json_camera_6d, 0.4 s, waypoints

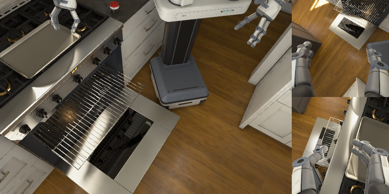R -377 -324 934, -22 85 48, -97 -25 1, 57, tips 0 -39 146, 12 35 147, -12 35 147. L 414 -264 837, -54 65 54, -5 -67 74, 126, tips 0 75 145, 12 -74 147, -12 -74 147. Camera 1805, 4 -52 -85
{"right": {"position": [-0.377, -0.324, 0.934], "rotation": [-0.123, 0.462, -0.878, -0.969, -0.248, 0.006], "gripper": 0.057, "thumb": [0.000, -0.039, 0.146], "index": [0.012, 0.035, 0.147], "middle": [-0.012, 0.035, 0.147]}, "left": {"position": [0.414, -0.264, 0.837], "rotation": [-0.841, -0.373, -0.392, -0.051, -0.666, 0.744], "gripper": 0.126, "thumb": [0.000, 0.075, 0.145], "index": [0.012, -0.074, 0.147], "middle": [-0.012, -0.074, 0.147]}}

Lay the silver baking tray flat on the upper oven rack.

{"right": {"position": [-0.452, -0.323, 0.929], "rotation": [-0.382, 0.378, -0.843, -0.830, -0.541, 0.134], "gripper": 0.047, "thumb": [0.000, -0.035, 0.145], "index": [0.012, 0.034, 0.146], "middle": [-0.012, 0.034, 0.146]}, "left": {"position": [0.414, -0.264, 0.837], "rotation": [-0.841, -0.374, -0.392, -0.051, -0.666, 0.744], "gripper": 0.126, "thumb": [0.000, 0.075, 0.145], "index": [0.012, -0.074, 0.147], "middle": [-0.012, -0.074, 0.147]}}
